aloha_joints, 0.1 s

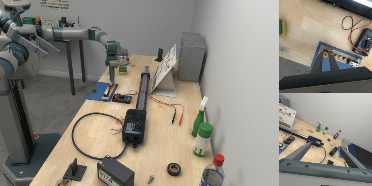R joints 29 90 46 141 -87 111 40, 360 -492 1360, 83 -24 -50, -12 -96 27, 128. L joints 88 16 -88 89 -93 92 -92, 626 16 962, 1 1 -100, 26 -97 0, 24. Torso joints 715. Base. Camera 620 -1434 1721, 13 85 -51, 99 -12 6
[1.530, 0.284, -1.528, 1.555, -1.620, 1.603, -1.611, 0.18, 0.508, 1.571, 0.796, 2.460, -1.520, 1.931, 0.693, 1.00, 0.715, 0.000, 0.000, 0.000]

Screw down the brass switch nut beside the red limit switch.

[1.529, 0.283, -1.527, 1.554, -1.620, 1.603, -1.573, 0.11, 0.508, 1.571, 0.796, 2.460, -1.521, 1.931, 0.692, 1.00, 0.715, 0.000, 0.000, 0.000]
